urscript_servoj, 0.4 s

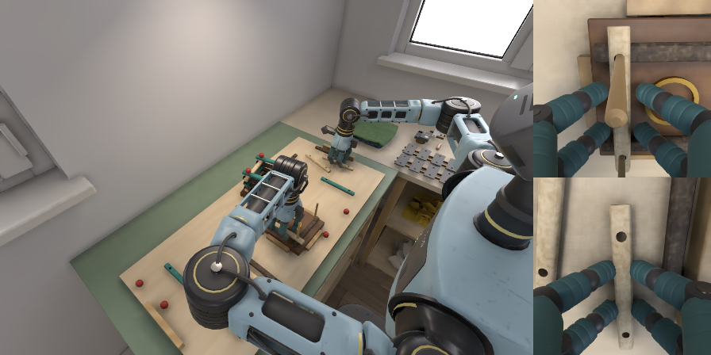R joints 90 74 -97 100 -91 83 -64, 460 -388 30, 0 0 -100, 0 -100 0, 8, tips 19 -12 131, 19 13 131, -19 14 131, -19 -10 131. L joints 94 22 -96 102 -87 85 -12, 418 17 59, 0 0 -100, -3 -100 0, 20, tips 18 18 131, 19 -19 132, -19 -18 131, -19 18 131. Torso joints 552. Base. Camera 174 390 681, 47 -56 -69, -77 -64 -1
servoj([1.5787, 1.2903, -1.6933, 1.7377, -1.5906, 1.4567, -1.1212]) # right
rq_move(236) # right
set_thumb([0.019, -0.012, 0.131]) # right
set_index([0.019, 0.013, 0.131]) # right
set_middle([-0.019, 0.014, 0.131]) # right
set_ring([-0.019, -0.010, 0.131]) # right
servoj([1.6394, 0.3759, -1.6698, 1.7750, -1.5260, 1.4876, -0.2064]) # left
rq_move(208) # left
set_thumb([0.018, 0.018, 0.131]) # left
set_index([0.019, -0.019, 0.132]) # left
set_middle([-0.019, -0.018, 0.131]) # left
set_ring([-0.019, 0.018, 0.131]) # left
set_torso([0.552])
set_base([0.000, 0.000, 0.0000])

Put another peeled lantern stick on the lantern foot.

servoj([1.6307, 1.2787, -1.6786, 1.7816, -1.5649, 1.5142, -1.0671]) # right
rq_move(255) # right
set_thumb([0.019, 0.002, 0.125]) # right
set_index([0.019, -0.008, 0.121]) # right
set_middle([-0.019, -0.007, 0.122]) # right
set_ring([-0.019, 0.008, 0.122]) # right
servoj([1.7048, 0.3959, -1.5850, 1.7725, -1.4455, 1.5842, -0.2240]) # left
rq_move(209) # left
set_index([0.019, -0.018, 0.132]) # left
set_middle([-0.019, -0.017, 0.131]) # left
set_base([0.000, 0.000, -0.0003])
